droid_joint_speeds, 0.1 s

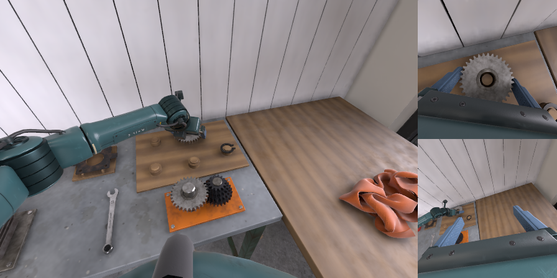R joints 80 115 -32 131 -71 69 25, 329 -385 408, 83 9 -55, 8 -100 -4, 110. L joints 74 10 -86 65 -127 59 43, 637 -10 20, 51 -17 -84, -34 -94 -1, 106. Torso joints 351. Base. Head -8 43. Camera 111 -11 476, 72 -10 -68, -14 -99 0

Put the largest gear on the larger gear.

[0.01, 0.01, -0.01, 0.00, 0.00, 0.00, 0.00, 0.00, 0.06, 0.02, 0.03, 0.06, 0.04, 0.07, 0.00, 0.17, 0.001, 0.000, 0.000, 0.00, 0.00, 0.00]
